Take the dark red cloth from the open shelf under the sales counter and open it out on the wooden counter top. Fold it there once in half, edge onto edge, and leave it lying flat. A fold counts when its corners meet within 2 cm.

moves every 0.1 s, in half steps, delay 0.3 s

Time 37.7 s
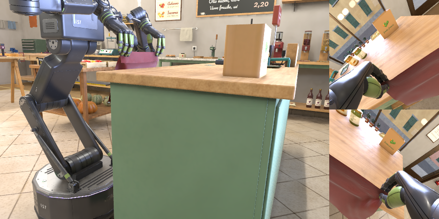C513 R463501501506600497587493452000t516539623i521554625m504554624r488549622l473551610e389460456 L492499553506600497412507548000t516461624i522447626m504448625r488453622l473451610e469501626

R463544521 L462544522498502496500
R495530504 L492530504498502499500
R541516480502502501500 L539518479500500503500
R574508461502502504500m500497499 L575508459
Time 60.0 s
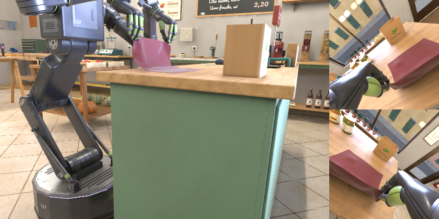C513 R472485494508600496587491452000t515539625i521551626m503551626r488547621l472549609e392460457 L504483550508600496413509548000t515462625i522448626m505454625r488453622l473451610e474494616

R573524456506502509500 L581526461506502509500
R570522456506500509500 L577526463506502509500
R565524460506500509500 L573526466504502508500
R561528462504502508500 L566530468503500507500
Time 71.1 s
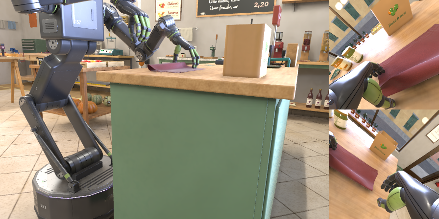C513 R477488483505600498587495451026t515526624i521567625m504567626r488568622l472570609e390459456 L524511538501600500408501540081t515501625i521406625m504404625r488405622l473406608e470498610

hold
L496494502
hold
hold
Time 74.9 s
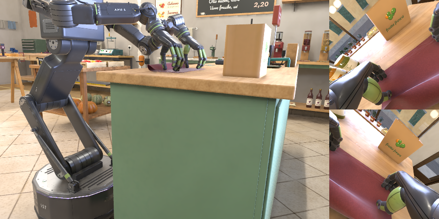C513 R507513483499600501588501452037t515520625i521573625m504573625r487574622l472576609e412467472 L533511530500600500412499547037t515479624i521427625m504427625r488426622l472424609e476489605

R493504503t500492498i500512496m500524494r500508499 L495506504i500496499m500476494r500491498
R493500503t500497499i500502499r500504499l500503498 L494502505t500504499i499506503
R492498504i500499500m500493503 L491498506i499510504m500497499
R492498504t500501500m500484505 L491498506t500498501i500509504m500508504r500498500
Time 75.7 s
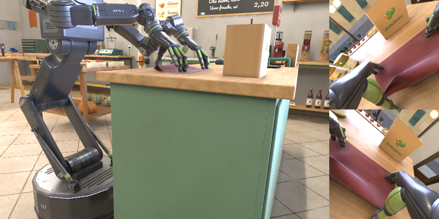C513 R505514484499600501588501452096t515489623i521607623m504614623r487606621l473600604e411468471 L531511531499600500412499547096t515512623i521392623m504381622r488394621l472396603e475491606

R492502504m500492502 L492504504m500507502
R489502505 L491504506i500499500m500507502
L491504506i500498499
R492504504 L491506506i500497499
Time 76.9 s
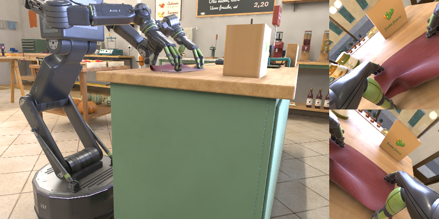C513 R502513486500600500588500452096t515489623i521605624m504605625r487606621l473600604e408469470 L528511533500600500412500547096t515512623i521395625m504394625r488394621l472396603e474493608

R492504504
L495504504
Lm500506502
R496504502
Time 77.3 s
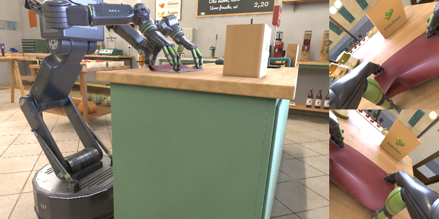C513 R501513487500600500588500452096t515489623i521605624m504605626r487606621l473601604e408469469 L526511534500600500412500547096t515512623i521395625m504394625r488394621l472396603e473494609

Rm500496500
hold
hold
Lm500506501
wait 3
Rm500497501
Lm500505501
hold
Lm500505500
hold
Lm500504500
hold
Lm500503501
hold
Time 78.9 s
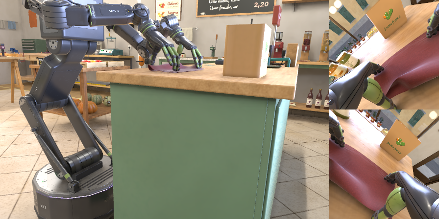C513 R500513487500600500588500452096t515489623i521605624m504605626r487606621l472602604e407469469 L526511534500600500412500547096t515512623i521395625m504395625r488394621l472396603e473494609

Rm500497501
Rm500497502
hold
Lm500503502
hold
Lm500502502
Rm500497500 Lm500502501
hold
hold
hold
Lm500501500
hold
hold
Lm500501500
hold
hold
Lm500501501
Rm500498500
Lm500500501
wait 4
Rm500497501 L499506502
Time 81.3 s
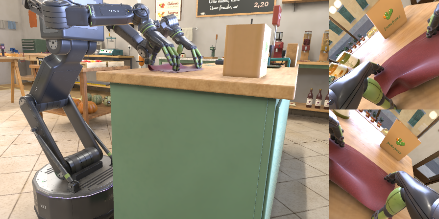C513 R500513487500600500588500452096t515489623i521605624m504606625r487606621l472602603e407469469 L526511534500600500412500547096t515512623i521395625m504395625r488394621l472396603e473494609

hold
hold
hold
hold
Rm500497501 Lm500499500
hold
hold
hold
hold
Rm500497501 Lm500499501
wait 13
Rm499497501
hold
hold
hold
Rm500497501 Lm500499500
hold
hold
hold
hold
hold
hold
hold
hold
hold
hold
R497502500m500497500
R493502503
R490502503
R488502504 Lm501499500
R487502505
R488502504
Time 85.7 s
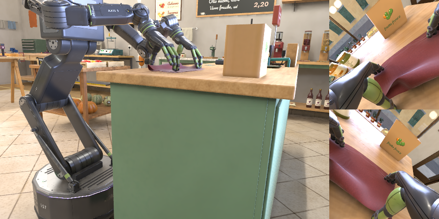C513 R500513487500600500588500452096t515489623i521605624m504605625r487606621l472602603e407469469 L526511534500600500412500547096t515512623i521395625m504395625r488394621l472396603e473494609

R489502502
R492502501m500497501 Lm500499501
hold
Rm500497501
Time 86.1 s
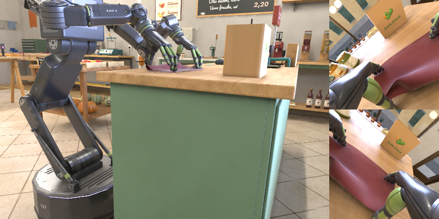C513 R498513488500600501588501452096t515489623i521605624m504605625r487606621l472602603e406469468 L526511534500600500412500547096t515512623i521395625m504394625r488394621l472396603e473494609

Lm500500501
hold
Lm499500501
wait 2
Lm500501500
hold
L499502504500500500500m500501500
R499504502 L499486509494500488500
R498506503m499497501 L498474513489500478500
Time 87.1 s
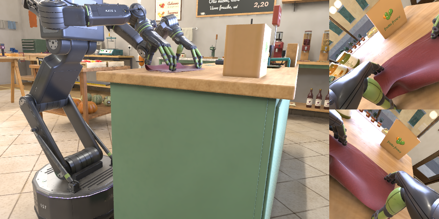C513 R497513488500600501588501452096t515489623i521605624m505606625r487606621l472602603e405470468 L526511534500600500412500547096t515512623i521395625m504394625r488394621l472396603e473494609

R496506502 L496476509491502484500
L498488503496500495500
L500496500
L498498499500500500500
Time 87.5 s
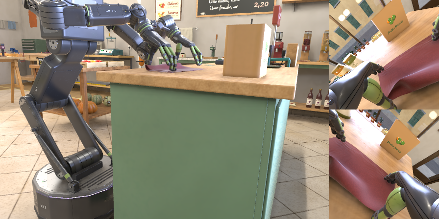C513 R497513488500600500588500452096t515489623i521605624m504605625r487606621l472602603e405470468 L526508536510599495413511547096t515512623i521395625m504395626r488394621l472396603e472496613

Lt500498501i500503501m500502500r500503500l500501501
L500500500t500496501i500507501m500504500r500505500l500503502
L504502498t500495501m500504500r500505500
L505504496t500494501i500505500m500504500r500505500l500504502
L505502496i500504500m500504500r500505500l500504502
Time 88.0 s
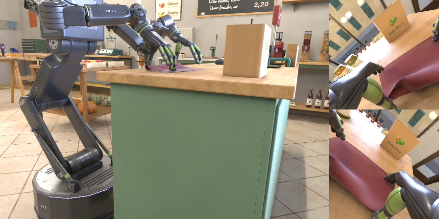C513 R497513488500600500588500452096t515489623i521605624m504605625r487606621l472602603e405470468 L526508536511599494413512547096t515511623i521396625m504395626r488395621l472396603e472497614

L504500498i500504500m500504500r500506500
L504498498t500498500i500504500m500505500r500506500
Rm500498501 L505498496i500504500m500505500r500506500l500502501
L507498497i500504500m500505500r500506500
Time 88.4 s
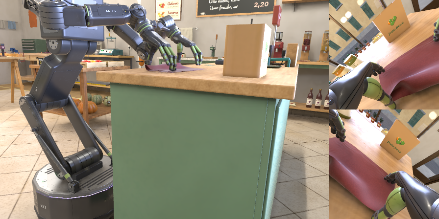C513 R497513488500600500588500452096t515489623i521605624m504605625r487606621l472602603e405470468 L527508535511599494413512547089t515506624i521403626m504400626r488401621l472401605e472496614

L506500499t500499499i500504500m500505500r500505500l501503501
L504500498t500497500i500504500m500505500r500505500l501504502
L505498496t500496500i500504500m500505500r500505500
L505498496t500496500i500504500m500505500r500505500l500507502
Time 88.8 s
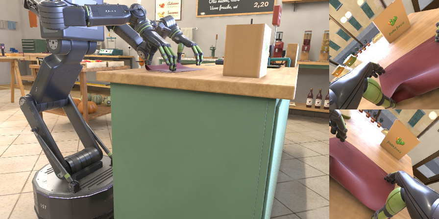C513 R497513488500600500588500452096t515489623i521605624m504605625r487606621l472602603e405470468 L529508534511599494413512547080t515503625i521409626m504406625r488409621l472404606e473496613

L505498496t500496500i500504500m500505500r500505500l500509501
L504498498t500496500i500504500m500505500r500505500
Lt500496500i500504500m500505500r500505500l500505500
Rm499498500 L496500502t500496500i500504500m500505500r500505500l500505500
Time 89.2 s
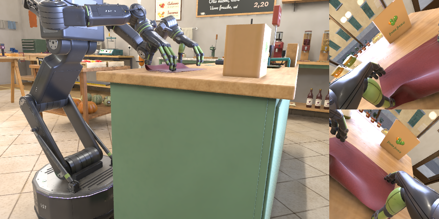C513 R497513488500600500588500452096t515489623i521605624m504605625r487606621l472602603e405470468 L530509534511599494413512547071t515499625i521414626m504412625r488415621l473408608e473495612

L495500504502500501500t500496500i500505500m500505500r500505500l500506500
L495500504t500496500i500505500m500505500r500505500l500505500
L493500503502500504500t500496500i500505500m500505500r500505500l500505500
L492500504504500505500t500496500i500505500m500505500r500505500l500506500
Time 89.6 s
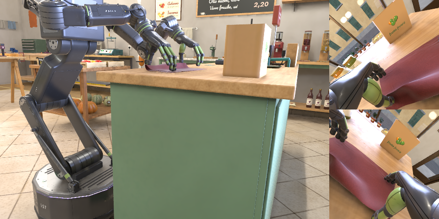C513 R497513488500600500588500452096t515489623i521605624m504605625r487606621l472602603e405470468 L531509533511599494413512547061t515495625i521418626m504418626r488421621l473418609e473495612

L493498503504500505500t500495500i500505500m500505500r500505500
L493500503501500506500t500495500i500506500m500505500r500505500l500505500
Rm500498501 L493500503501500506500t500494500i500506500m500505500r500505500l500505500
L495500504504500505500t500494500i500506500m500506500r500504500l500505500
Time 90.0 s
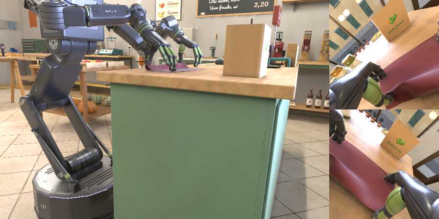C513 R497514488500600500588500452096t515489623i521605624m504605625r487606621l472602603e405470468 L530509534508600496412509547050t515490625i521424626m504424626r488427621l473425609e473495611

L493500503504500505500t500494500i500506500m500505500r500504500l500505500
L493500503502500504500t500494500i500506500m500506500r500504500l500505500
L493498503502500504500t500494500i500506500m500506500r500504500l500505500
L495498504502500504500t500494500i500506500m500506500r500504500l500505500
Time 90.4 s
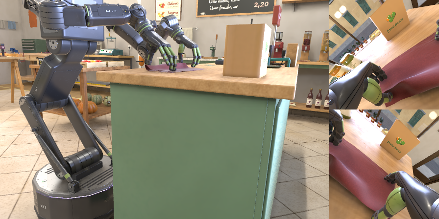C513 R497514488500600500588500452096t515489623i521605624m504605625r487606621l472602603e405470468 L529510535504600498412505547037t515484625i521432626m504431626r488433621l472431609e474494611

Rm500498501 L493498503502500504500t500494500i500506500m500506500r500504500l500505500
Rm500498502 L493498503t500493500i500506500m500506500r500504500l500505500
L493498503t499493500i500506500m500506500r500505500l500505500
L494498505t499493500i500507500m500506500r500505500l500505500
